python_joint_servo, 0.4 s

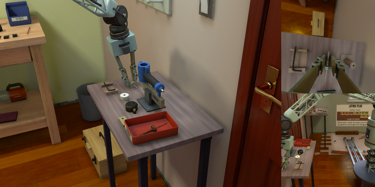R joints -32 72 53 -6 47 127, 971 556 29, 17 1 -99, 99 -3 17, 24. Torso joints 164. Base. Camera 538 -681 672, 32 81 -48, 92 -38 -3
arm.servo_j([-0.558, 1.249, 0.931, -0.109, 0.812, 2.224])
arm.gripper.move(0.024)
torso.move(0.164)
base.move(0.000, 0.000, 0.000)

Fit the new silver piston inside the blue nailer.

arm.servo_j([-0.558, 1.250, 0.930, -0.109, 0.813, 2.224])
arm.gripper.move(0.000)
